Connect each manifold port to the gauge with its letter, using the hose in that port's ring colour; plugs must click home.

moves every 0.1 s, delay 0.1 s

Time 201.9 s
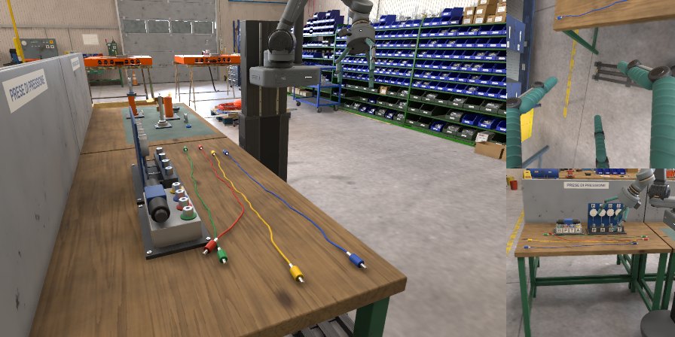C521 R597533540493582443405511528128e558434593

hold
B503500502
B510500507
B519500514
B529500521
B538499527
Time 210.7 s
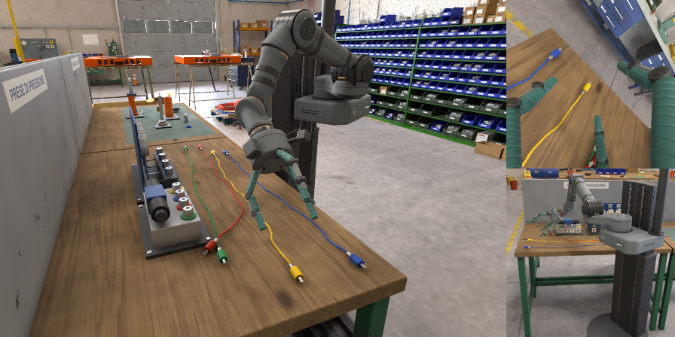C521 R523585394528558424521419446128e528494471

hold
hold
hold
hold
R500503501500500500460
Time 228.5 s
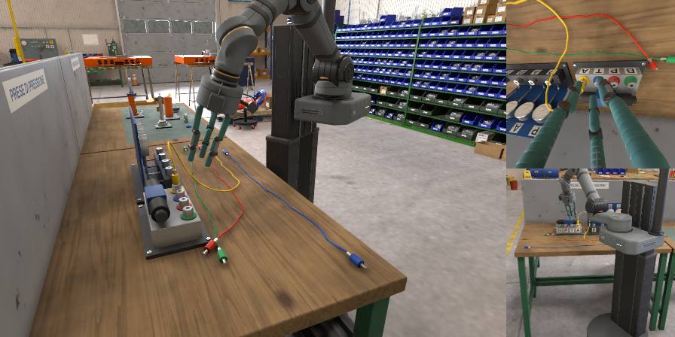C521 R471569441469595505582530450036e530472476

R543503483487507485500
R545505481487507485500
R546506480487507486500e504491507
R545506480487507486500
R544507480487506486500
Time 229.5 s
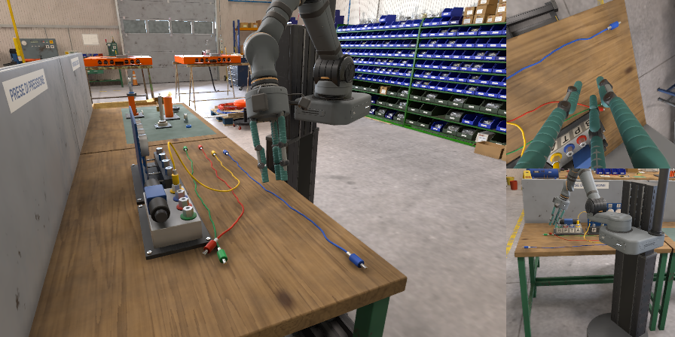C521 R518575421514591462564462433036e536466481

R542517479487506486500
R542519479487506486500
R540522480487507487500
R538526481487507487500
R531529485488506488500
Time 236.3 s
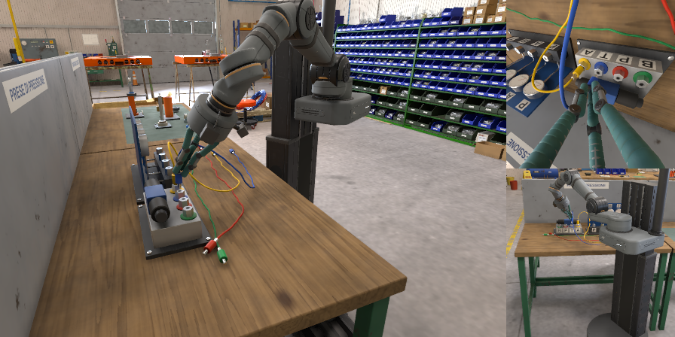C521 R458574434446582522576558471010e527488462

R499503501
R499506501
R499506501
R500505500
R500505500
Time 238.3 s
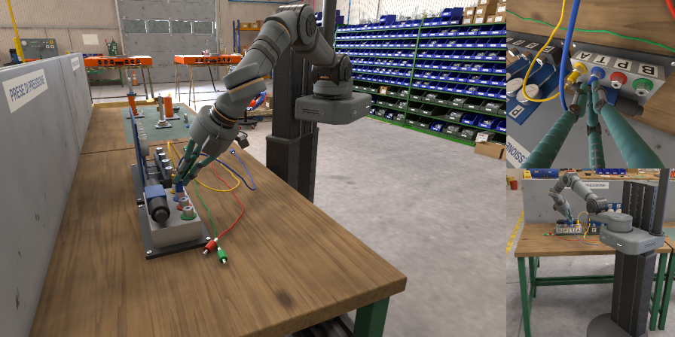C521 R457580434444580521575560470010e526492460

R499508501
R499502501
R499498501
R499497501
hold
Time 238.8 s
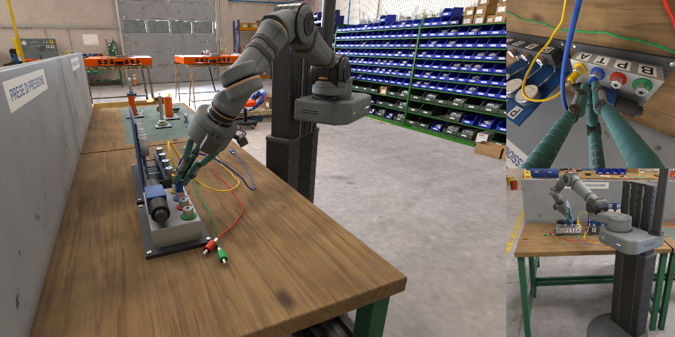C521 R457580434447582522576557471010e526491461

hold
R500497501500500500516
hold
hold
hold
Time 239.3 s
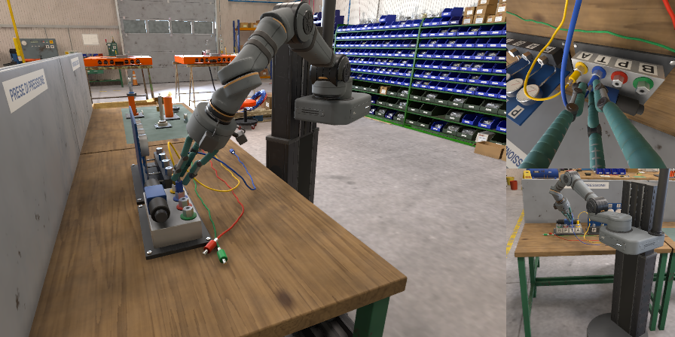C521 R457579435447582521577557470021e525490461

hold
hold
R501499500500500500510
R502496499
R504494498497503499500
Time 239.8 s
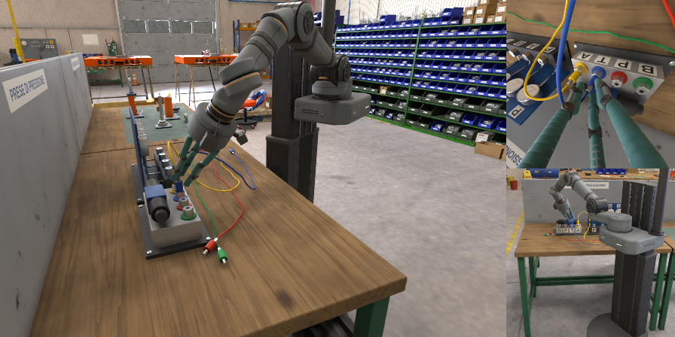C521 R457579434447582521577557470029e526490461

R506492497494506497500
R507489498491508495500
R507488498488509493500
R509488498486510493500
R511488498486511493500
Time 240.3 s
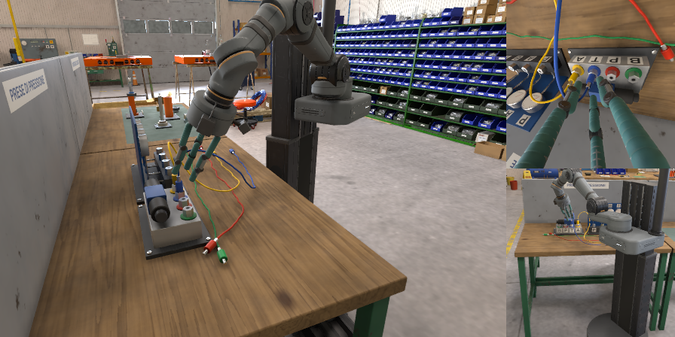C521 R461574433456589514576545453036e525485465

R514488498487511492500
R515489499487511492500
R516492500487511492500
R519495500487511493500
R520499498487511493500
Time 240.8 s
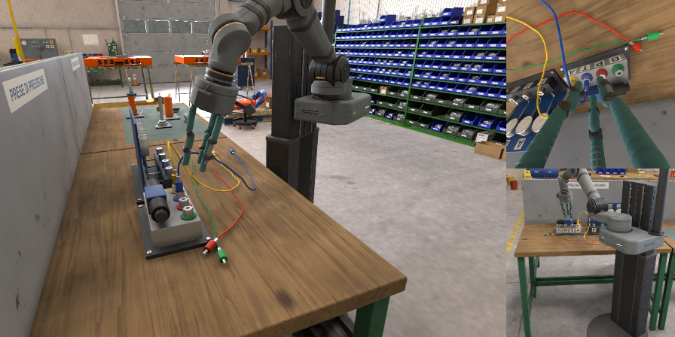C521 R469568433471596499568520429036e526476473

R520503496486510492500e501486515
R518507496486510492500e499489514
R516509496487511492500e499492511
R515512494487511492500
R513513492487511493500
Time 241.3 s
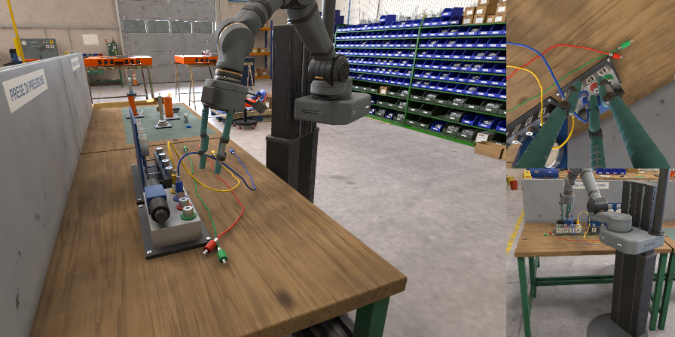C521 R479571430482596480553492416036e528469480

R511515492486511493500
R510516491486510492500
R508516492487510492500
R506517491487511492500
R505518491486511493500
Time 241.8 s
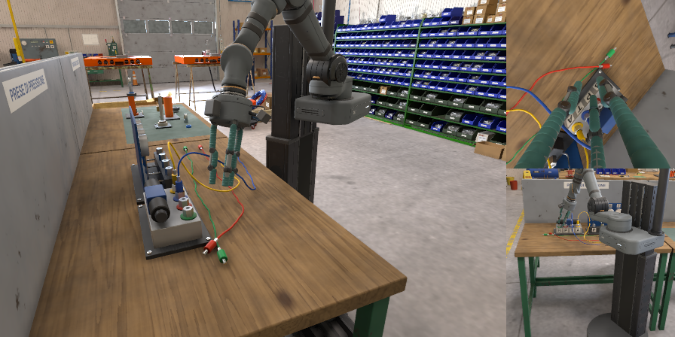C521 R484580426489591460532465412036e524469483

R504518490486511493500
R503517489486511493486
R501517489486511493500
R500518491486511493500
R499519492486511494500
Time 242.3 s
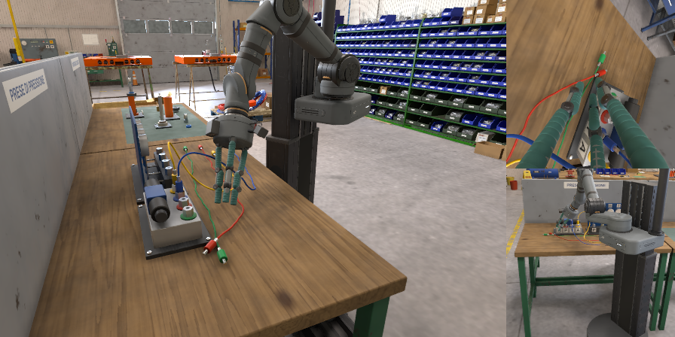C521 R486589421490580440508441420025e520479482

R499519493487510494500
R499519494489509495500
R499518495492507496500
R500516496495504498500
R500513498497502499500
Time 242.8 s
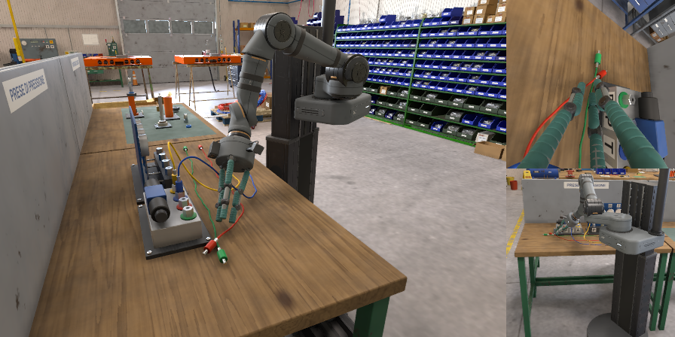C521 R486600418487568428490426433022e516494482

R500511499
R500509499
R500506499
R500503500
hold
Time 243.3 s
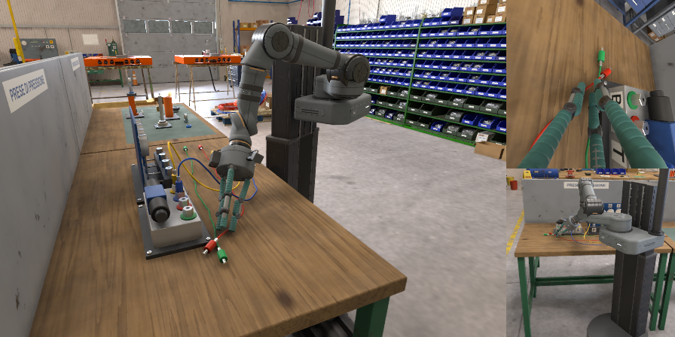C521 R485604417487567427489425434022e515500482

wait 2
R501501500500500500484
R502501499
hold
R501500500
hold
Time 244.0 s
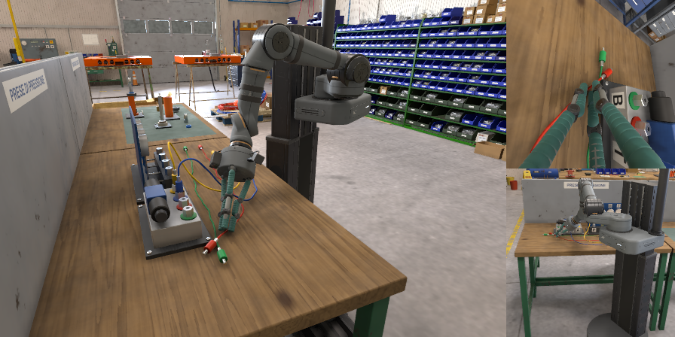C521 R486605417487567427489425434009e515501482

R500499500
R500496500
R500492500
R501487500
R502483499500499500500
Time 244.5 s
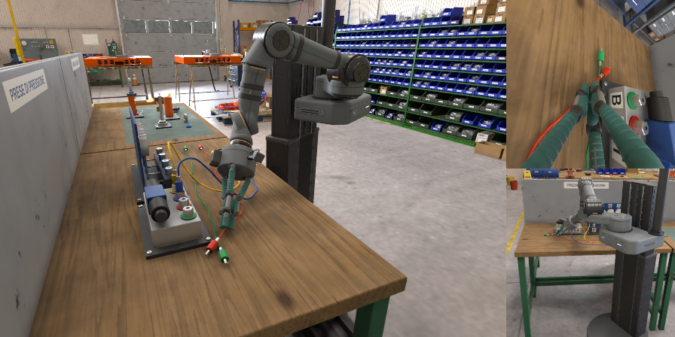C521 R486603417487567427488425434006e516499482

R503482499500496500500
R503483499500493500500
R502489500
R501496500500498499500
hold
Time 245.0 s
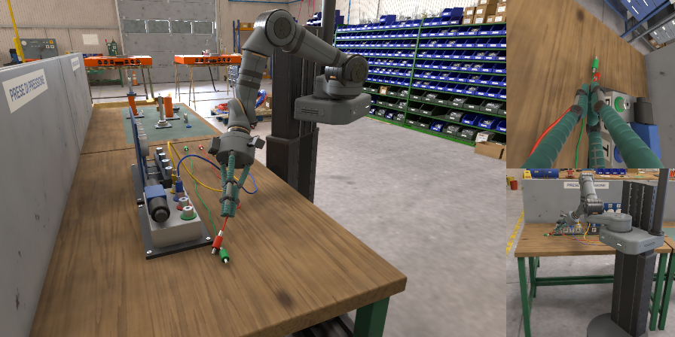C521 R487595417491567426493425434006e516492483

hold
hold
hold
R501493500
R502485499
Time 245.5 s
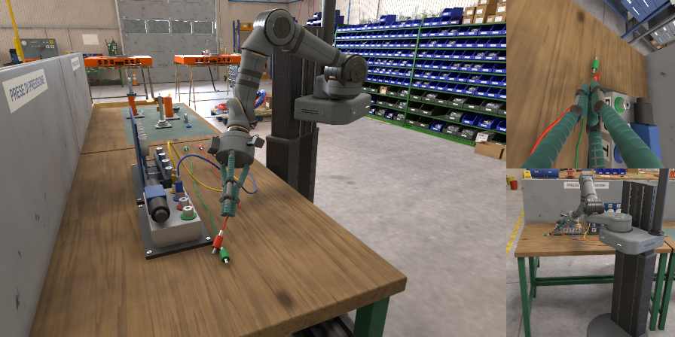C521 R487595417492567426493426434006e516492483

R505478498500498500500
R511476497500495500500
R519483497500490500500
R526494496500485500500
R527508498500483500500
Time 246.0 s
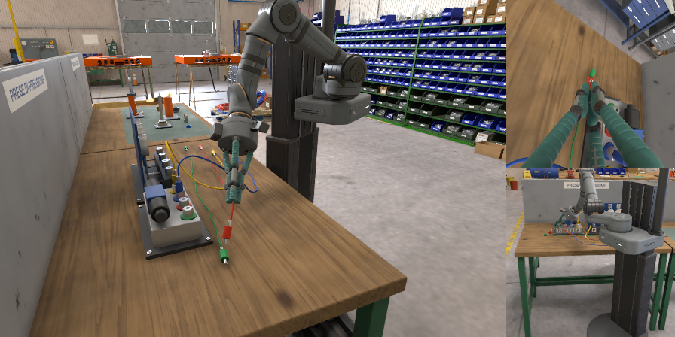C521 R492585416497567426498426433006e520484484

R523518500499483500500
R514524503499485499500
R505525506500489499500
R500524507500494500500
R499521506
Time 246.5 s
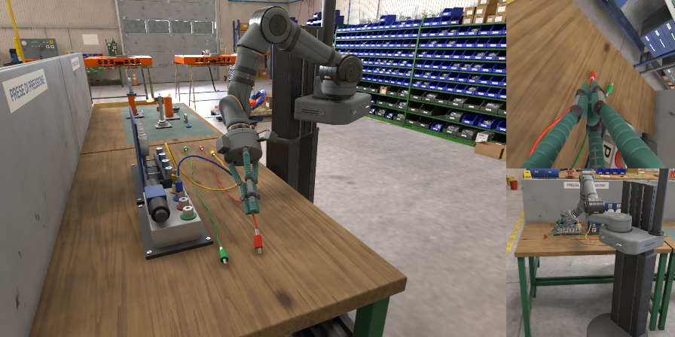C521 R502594417518567428516426435006e512492483

R498518505
R497515504
R498512503
R499509502500500500518
hold
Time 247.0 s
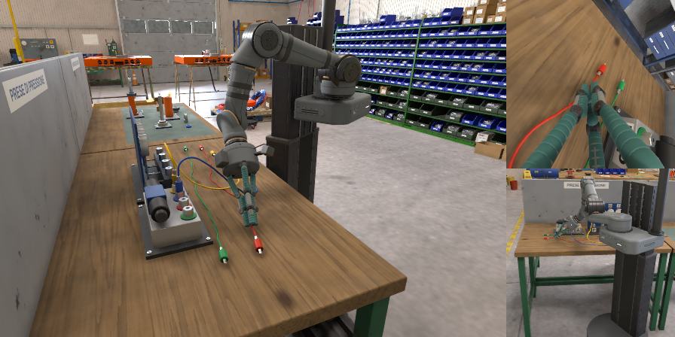C521 R501603419519566428517425436006e508500483

hold
R500500500
hold
hold
R500499500500500500512
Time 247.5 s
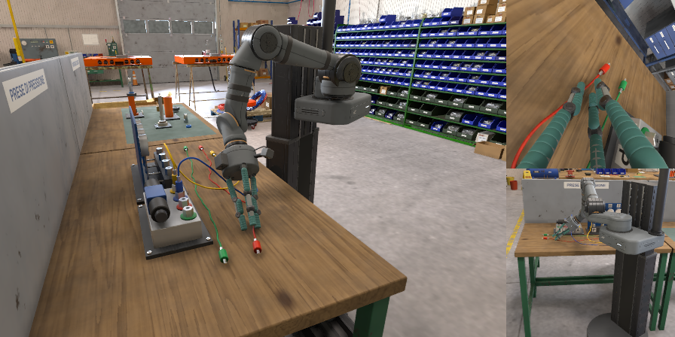C521 R501604419519566428517425436024e507501483

R502490499
R503482499
R504484498494500498500
R504491498488500497500
R502496499491500498500
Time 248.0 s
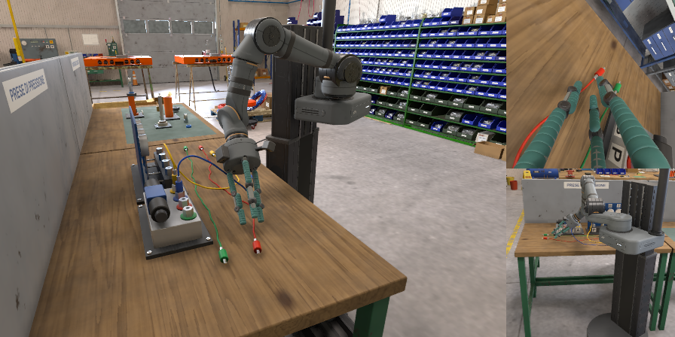C521 R502599419520564426517423438036e509498484

R501499500496500499500
R501500500
hold
hold
hold
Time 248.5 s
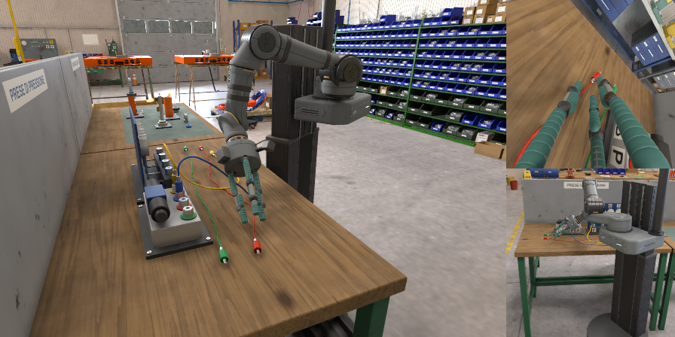C521 R503598419521557420515418445036e507501486

R501502490500502500488
R502504480500505500500
R503506475501506500500
R501507476501507500500
R501510481500507500500
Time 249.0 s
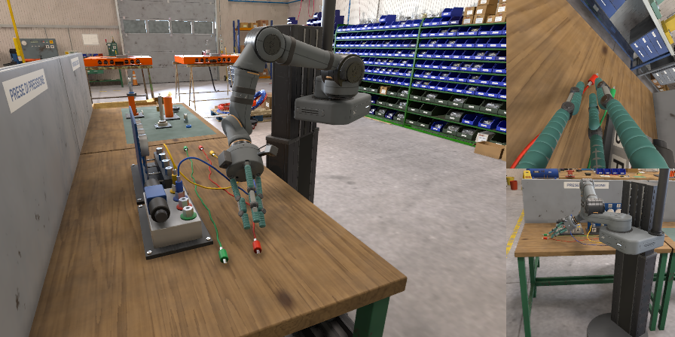C521 R503599412517557420511418444024e510502482

R501511487500506500500
R500510494500504501500
R500509499
hold
R500502500
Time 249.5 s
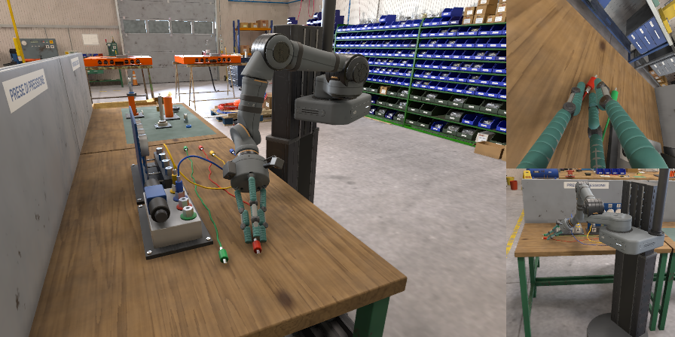C521 R504605406510557419507418443024e514507477

hold
hold
R500502500501500500485
R499501500
hold
hold
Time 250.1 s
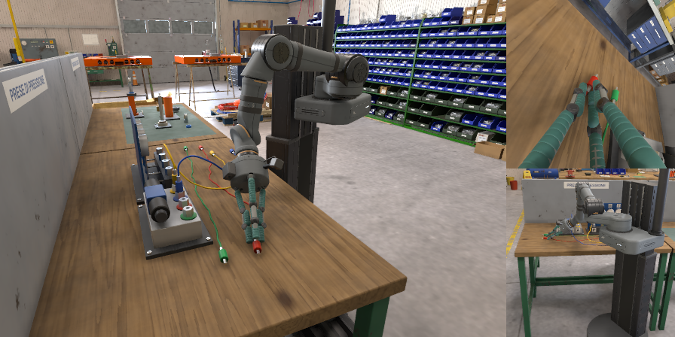C521 R504605406510558419507418443013e514507477

hold
R500499500500500500488
R500495500501499501500
R501490500503498503500
R501484499507495505500
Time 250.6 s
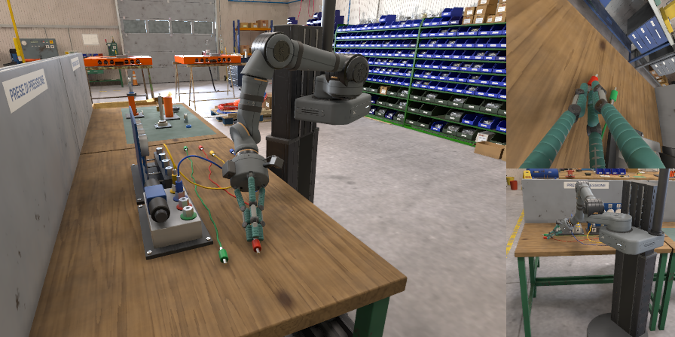C521 R504603406510559420508419442011e515506477

R500480499511493507500
R498476500513492509500
R497473501514491510500
R496472502514491510500
R493473502513491510500
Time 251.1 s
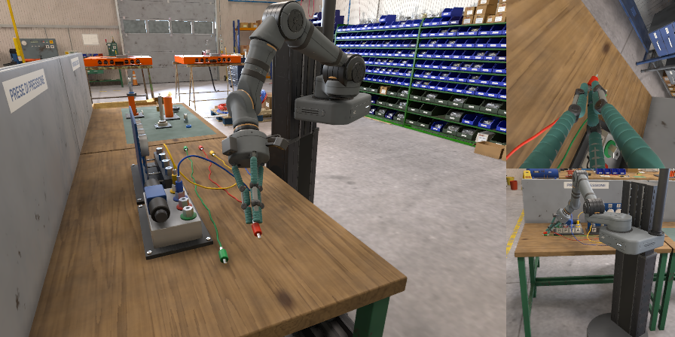C521 R503591406509576435529436429010e522489474

R492475503513491510500
R490476504513492510500
R489476505513492510500
R487478506513491509500
R485481507514491509500
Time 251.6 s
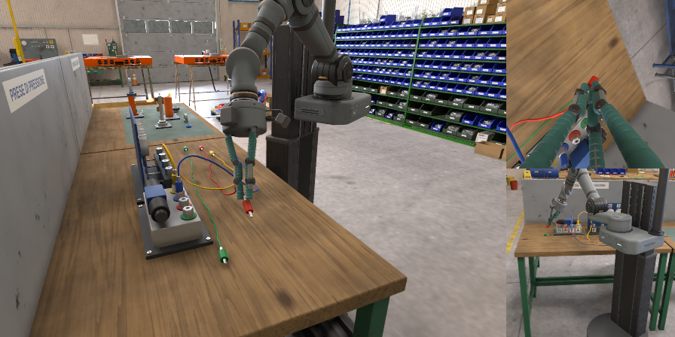C521 R498578408502590456551462423010e527475474

R483483509514492510500
R481485510514492511500
R481486510514492510500
R480488511514492510500
R478490511514492510500
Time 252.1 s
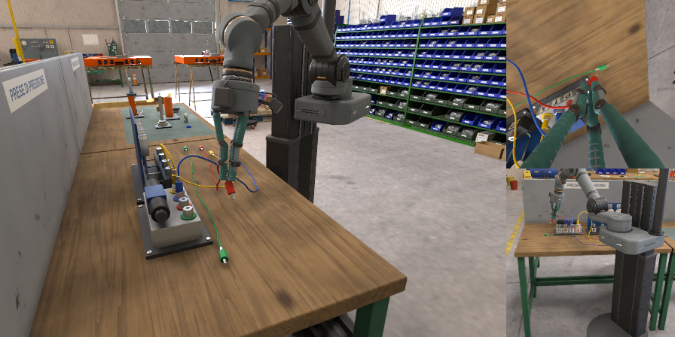C521 R488568412489597479567492427010e529474472

R478492511514491510500
R478493511514491510500
R478495511514491511500
R477496511514492511500
R476499511514492510500
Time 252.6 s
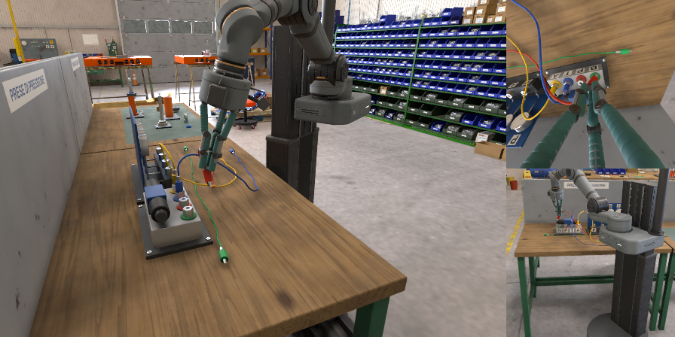C521 R476564418472596500577523440010e528480467

R476504510514491510500
R477511509514491511500
R481516506513492510500
R487518503512492509500
R491518501510493508500
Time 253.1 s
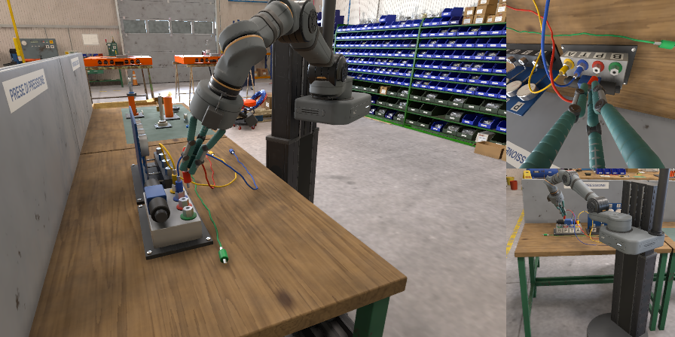C521 R464569423454587518578549461010e527490460

R496514500506495506500
R499509499503498503500
R499504500502499501500
R499501500
hold
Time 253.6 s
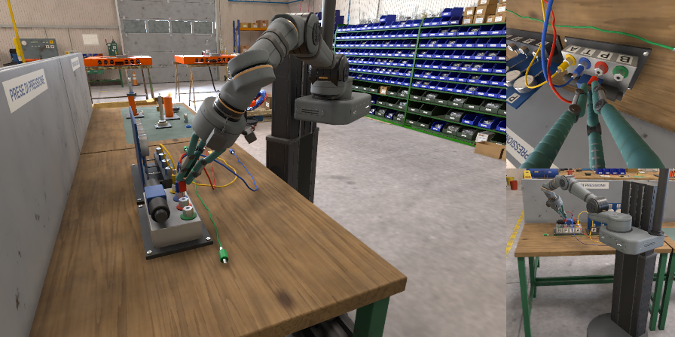C521 R462574423446581522576558471010e529496456

hold
hold
hold
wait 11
R500503501499500500500
R499505501
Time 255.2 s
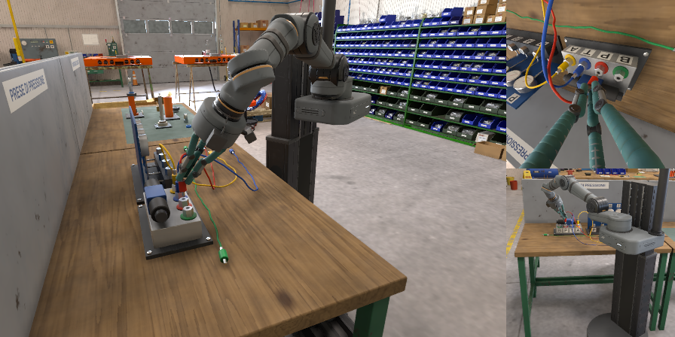C521 R462574423446581522576558471010e529496456

R499505500499500500500
R500505500
R500506501
R500506500
R500507500
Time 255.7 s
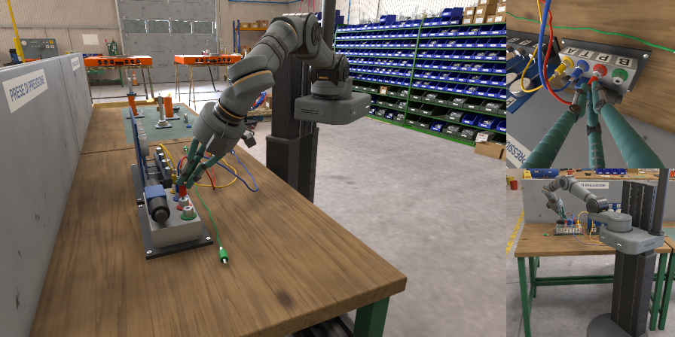C521 R462577423446582521576558470010e529497456

R500508500
hold
hold
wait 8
R500507500
R500510500
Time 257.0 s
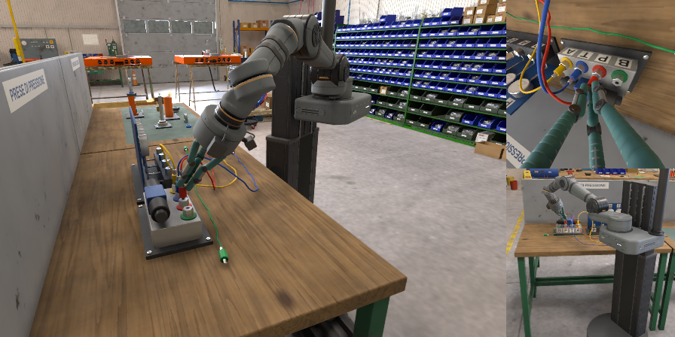C521 R462578423446581521576558470010e529497455

R500514500
R499518500
R499520500
R500521501
hold
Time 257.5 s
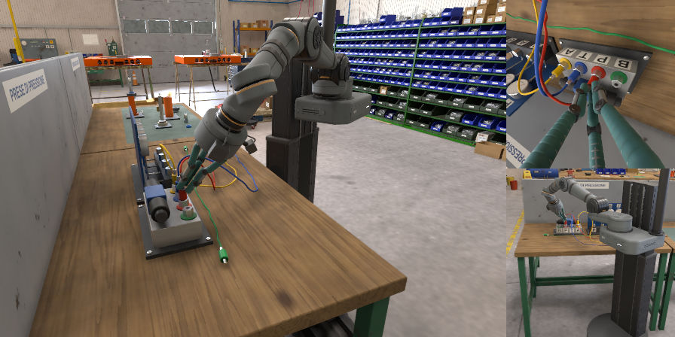C521 R462580423444580521575560470011e529499454

hold
R500513500
R500507500
R500502500
R500497500
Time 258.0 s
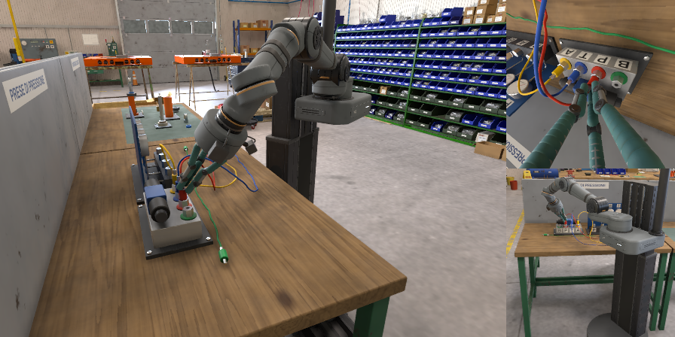C521 R462580423445580521575559471010e529499455

hold
R500496500
hold
hold
hold
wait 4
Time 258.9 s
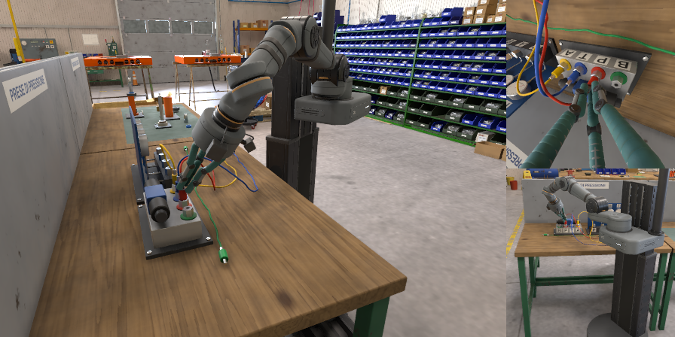C521 R462580423447582521576557470010e528498455

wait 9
R501497500500500501516
hold
hold
R502501501
hold
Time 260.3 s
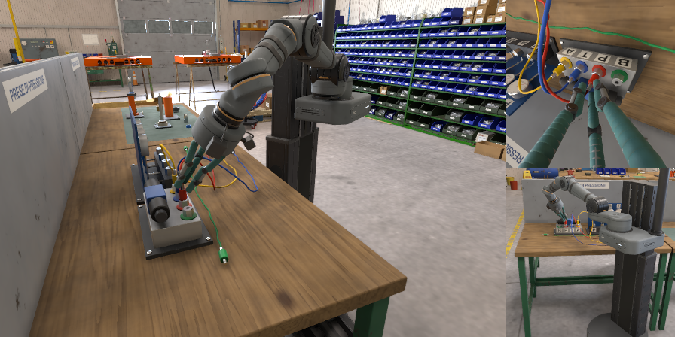C521 R462579423446582521576558470022e528498455

hold
R501501501500500500509
R502499500
R503496499499501499500
R504493498496503497500
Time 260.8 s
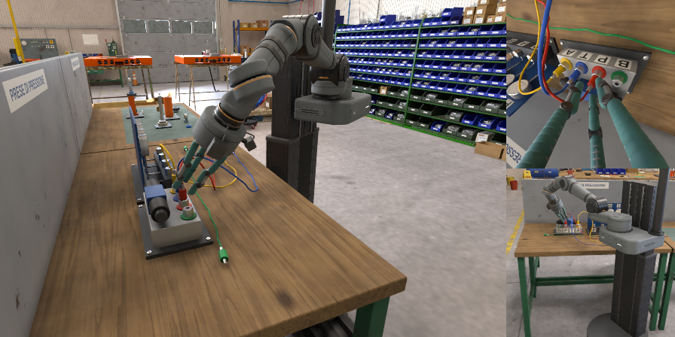C521 R462579423446582521576558470034e529497455

R505491498492505495500
R507490499489507492500
R508488498487508490500
R509488498487509490500
R510488498487509490500
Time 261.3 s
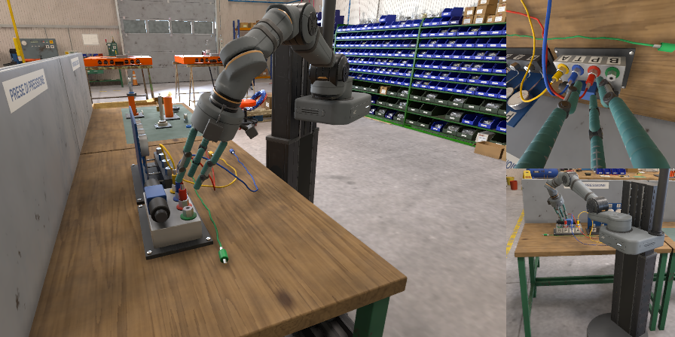C521 R466574422457590513578543455036e527490460

R513489498486509489500
R515490498486509489500
R516493497486509489500
R518497496486509490500
R517502494486509490500
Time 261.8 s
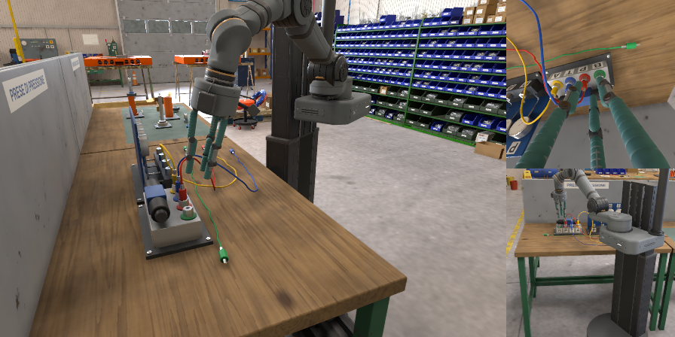C521 R473569421476597495574514434036e525480469

R516506491486508489500e493491514
R513510490486508489500
R509512489486509489500
R508513489486509489500
R507515490486508489500
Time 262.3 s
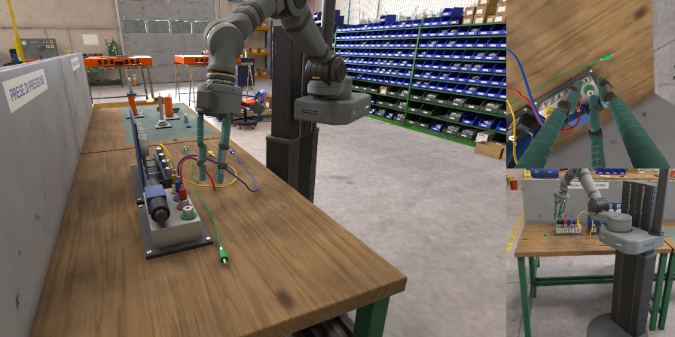C521 R481572416492596472562482423036e522475476

R505517491485508490500
R503518492485509490500
R502519494486509489500
R502520494486509489500
R502520495486509490500
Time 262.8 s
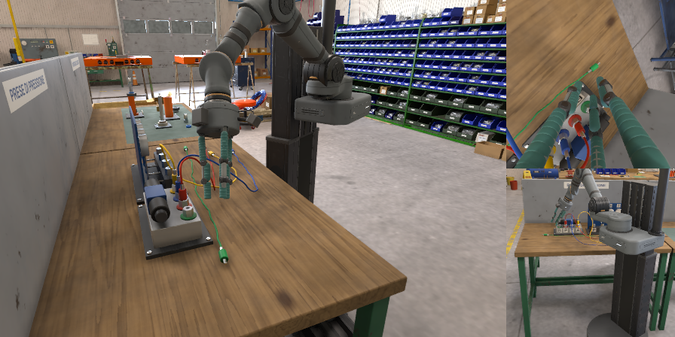C521 R483581411504586449542452423036e514479479

R502521496485508490500
R502521497485508490500
R500521498486509490500
R500519498487508491500
R500516499488507492500
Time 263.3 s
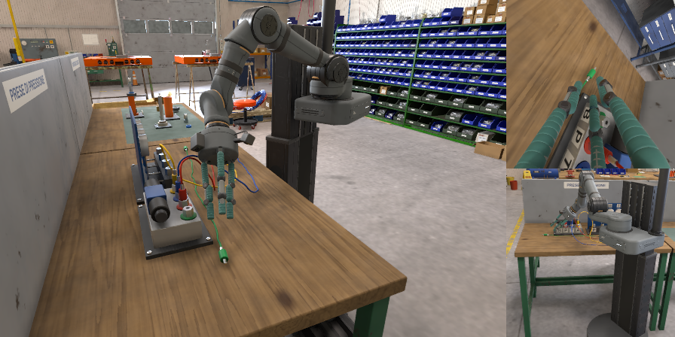C521 R484592409509568428518428434036e505493481

R500512500492505494500
R499508501495503496500
R500504500
R500501500499501500500
hold
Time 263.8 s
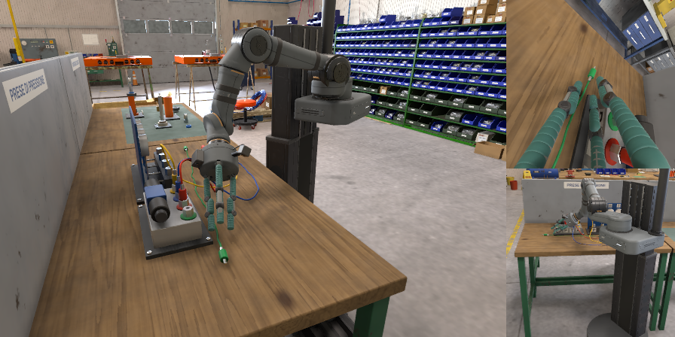C521 R484598409509557418506418443036e501503482

hold
hold
hold
hold
R501502491500498500489
R502505482500497500500
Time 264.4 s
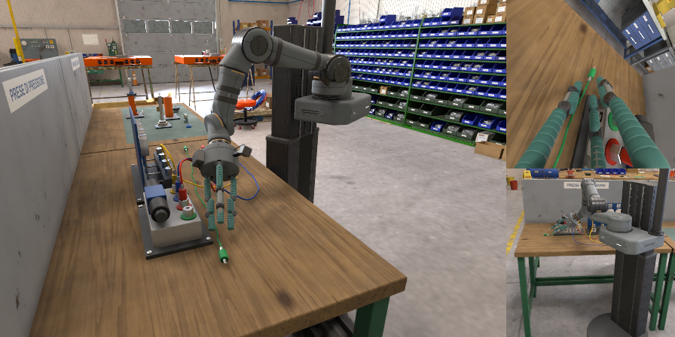C521 R484598409508557418506418443036e501503482

R502508477501496500500
R502509477500496500500
R501510483500496500500
R501511490500497500500
R499510495
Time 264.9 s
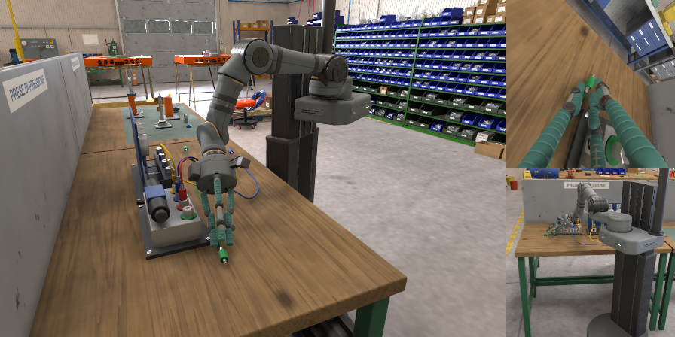C521 R485603398515558420510418443024e501510476

R500508498
R500504500500500500500
hold
hold
R500502500500500500485
